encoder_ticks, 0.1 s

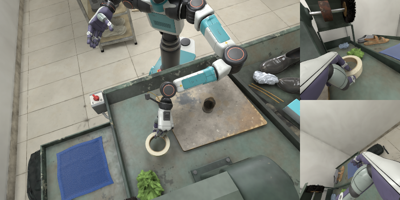R joints 1 142 50 136 -121 57 29, 549 -65 402, 73 67 -10, 60 -71 -38, 93, tips 15 -10 122, 21 103 119, 4 105 123, -13 105 119, -28 101 98. L joints 100 54 -90 100 32 -63 112, 741 252 74, 44 -26 -86, -74 -65 -18, 0, tips 16 -38 122, 16 -63 122, 7 -33 79, -8 -29 70, -16 -30 61. Torso joints 137. Camera 952 431 904, -38 -30 -87, -45 89 -11
2058,3660,2617,3600,667,2698,2374,93,15,-10,122,21,103,119,4,105,123,-13,105,119,-28,101,98,3190,2657,1021,3191,2414,1329,3320,0,16,-38,122,16,-63,122,7,-33,79,-8,-29,70,-16,-30,61,137

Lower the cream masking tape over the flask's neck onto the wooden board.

2058,3660,2617,3599,667,2698,2373,93,15,-10,122,21,103,119,4,105,123,-13,105,119,-28,101,98,3206,2680,1034,3221,2437,1310,3301,0,22,-77,96,24,-22,102,7,-32,75,-8,-28,66,-16,-30,59,137
